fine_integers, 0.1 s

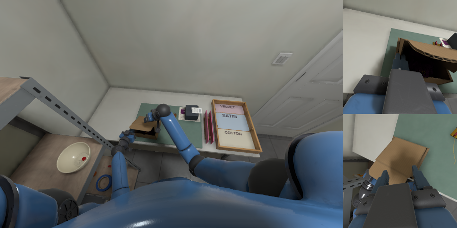R 529 82 235, 34 41 -85, 28 -90 -32, 66. L 546 227 117, 89 -26 -38, -28 -96 1, 2. Base. Head -7 55. Camera 100 -9 896, 57 -7 -82, -12 -99 0
52941,8179,23497,-26830,-3021,-5612,6613,54571,22730,11725,24548,-3400,16458,213,0,0,0,-1207,9593

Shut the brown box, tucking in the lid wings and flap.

57023,6502,21633,-26087,-2241,-5135,6792,54489,22742,11166,24699,-3384,16220,1608,2,11,5,-1196,9595
